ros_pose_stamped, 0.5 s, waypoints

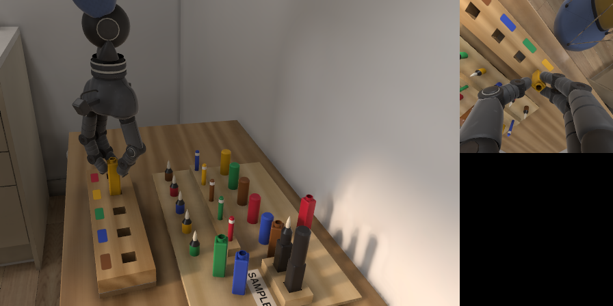R 580 44 113, -2 -1 -100, -84 54 1, 14, tips 0 -20 177, 15 16 178, -15 17 178. Camera 718 -651 517, 11 87 -47, 99 -9 6
pose: {position: {x: 0.5802, y: 0.0444, z: 0.1134}, orientation: {x: 0.478, y: -0.879, z: 0.001, w: 0.011}}
gripper: {position: 0.0141}
thumb: {thumb_x: 0.0000, thumb_y: -0.0203, thumb_z: 0.1774}
index: {index_x: 0.0152, index_y: 0.0158, index_z: 0.1783}
middle: {middle_x: -0.0152, middle_y: 0.0168, middle_z: 0.1784}

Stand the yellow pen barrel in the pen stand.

pose: {position: {x: 0.5801, y: 0.0445, z: 0.0864}, orientation: {x: 0.478, y: -0.879, z: 0.001, w: 0.011}}
gripper: {position: 0.0002}
thumb: {thumb_x: 0.0000, thumb_y: -0.0068, thumb_z: 0.1725}
index: {index_x: 0.0152, index_y: 0.0078, index_z: 0.1753}
middle: {middle_x: -0.0152, middle_y: 0.0054, middle_z: 0.1738}
